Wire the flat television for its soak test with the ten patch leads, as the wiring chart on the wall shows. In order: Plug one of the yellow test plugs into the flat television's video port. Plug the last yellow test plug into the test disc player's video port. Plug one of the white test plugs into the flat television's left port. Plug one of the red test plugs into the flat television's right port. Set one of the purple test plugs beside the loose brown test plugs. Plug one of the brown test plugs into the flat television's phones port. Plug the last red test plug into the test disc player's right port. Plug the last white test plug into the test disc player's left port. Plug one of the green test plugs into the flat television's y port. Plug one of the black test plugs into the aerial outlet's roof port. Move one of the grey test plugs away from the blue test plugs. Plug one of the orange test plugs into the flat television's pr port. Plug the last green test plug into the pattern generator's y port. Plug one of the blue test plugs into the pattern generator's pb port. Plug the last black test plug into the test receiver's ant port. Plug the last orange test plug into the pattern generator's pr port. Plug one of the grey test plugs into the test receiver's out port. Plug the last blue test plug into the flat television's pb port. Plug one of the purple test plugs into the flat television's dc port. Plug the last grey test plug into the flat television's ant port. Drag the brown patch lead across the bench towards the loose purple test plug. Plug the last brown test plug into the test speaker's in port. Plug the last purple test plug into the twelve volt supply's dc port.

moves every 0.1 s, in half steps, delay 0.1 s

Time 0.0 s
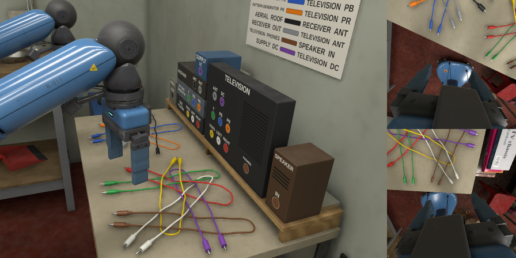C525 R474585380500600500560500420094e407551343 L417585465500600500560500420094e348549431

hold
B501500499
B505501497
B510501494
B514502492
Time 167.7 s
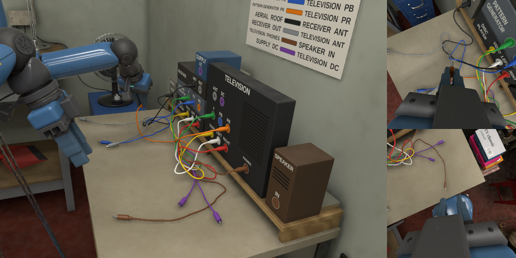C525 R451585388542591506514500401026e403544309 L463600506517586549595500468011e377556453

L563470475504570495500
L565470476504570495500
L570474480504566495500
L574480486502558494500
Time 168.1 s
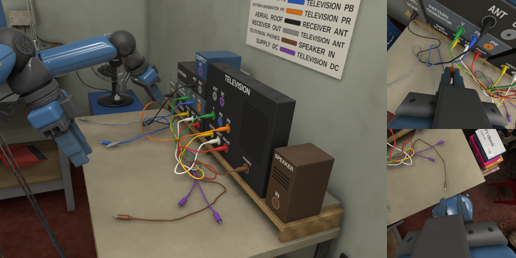C525 R451585388542591506514500401026e403544309 L477594501542583536565500424011e378556453

L568492501501538496500
L553504512501518498500
L529506509
L507500503
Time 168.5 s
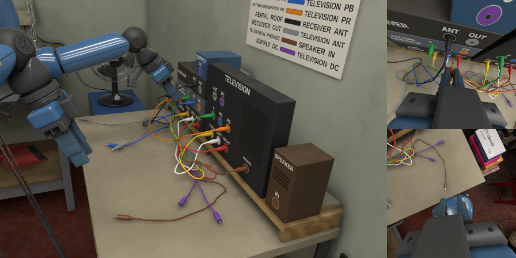C525 R451585388542591506514500401026e403544309 L492592500553582522539500408011e387555457

hold
hold
hold
hold
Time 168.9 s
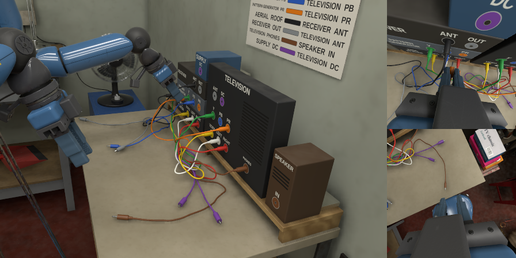C525 R451585388542591506514500401026e403544309 L493592501553582522538500408011e388555457

L513512490
L524522481
L531524480500498500500
L531520482
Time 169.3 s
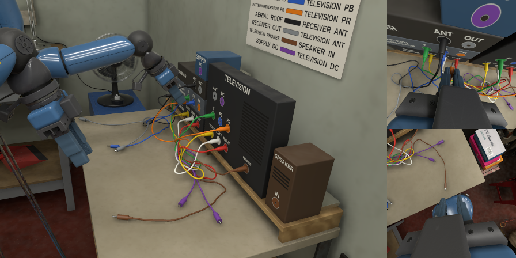C525 R451585388542591506514500401026e403544309 L495595499553582522539500408011e390555457

L528514489
L523506500
L522500504
L519500507
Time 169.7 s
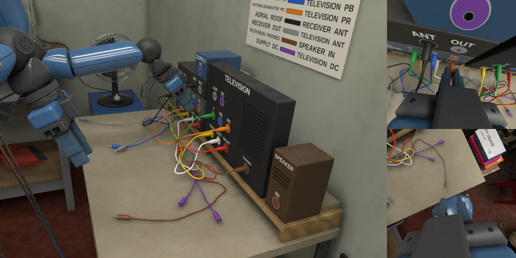C525 R451585388542591506514500401026e403544309 L502598497553582523539500408011e395554458

L521498508
L522498509
L524496509501500498500
L529496513
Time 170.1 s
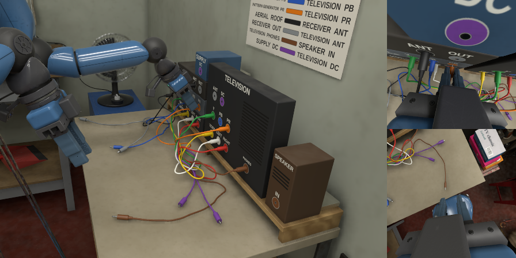C525 R450585388542591506514500401026e403544309 L505598498552582522540500408011e399552460

L527496513
hold
L511498504
L504498501
